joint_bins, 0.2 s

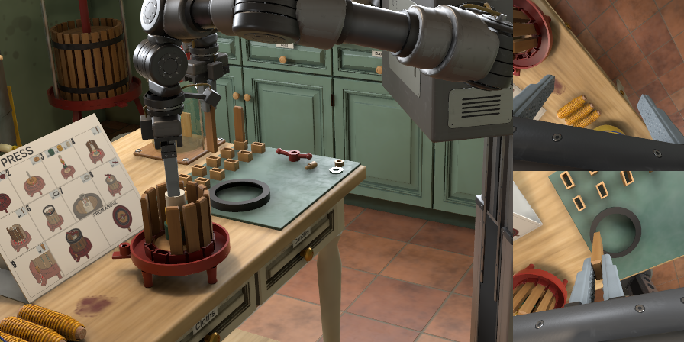R joints 111 54 -121 102 -74 9 8, 497 -426 263, 0 -1 -100, -78 -62 0, 11. L joints 110 14 -113 80 -75 23 155, 594 151 331, 0 0 -100, 0 100 0, 110. Torso joints 850. Base. Camera 573 1552 916, -8 -92 -39, -99 12 -6

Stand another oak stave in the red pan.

131 104 127 124 134 137 152 0 128 128 128 129 128 127 129 255 129 128 128 128
